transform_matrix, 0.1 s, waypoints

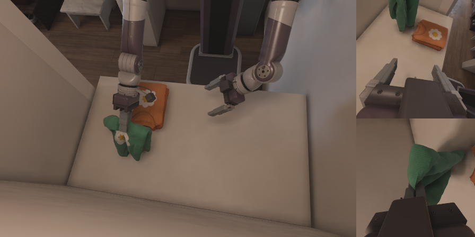R 773 -279 207, 79 -10 -60, -60 7 -80, 9. L 626 7 188, 16 -69 -70, -97 -22 -1, 94. Base. Camera 960 9 916, -32 -14 -94, -16 98 -9
right matrix: -0.123 -0.597 0.793 0.773 -0.992 0.072 -0.100 -0.279 0.003 -0.799 -0.601 0.207; gripper: 0.009
left matrix: 0.149 -0.975 0.165 0.626 -0.688 -0.222 -0.691 0.007 0.711 -0.010 -0.704 0.188; gripper: 0.094
base: 0.000 0.000 0.000

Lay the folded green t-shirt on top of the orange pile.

right matrix: -0.127 -0.599 0.790 0.772 -0.992 0.072 -0.105 -0.279 0.006 -0.797 -0.604 0.194; gripper: 0.007
left matrix: 0.147 -0.977 0.156 0.625 -0.693 -0.214 -0.689 0.006 0.706 -0.007 -0.708 0.189
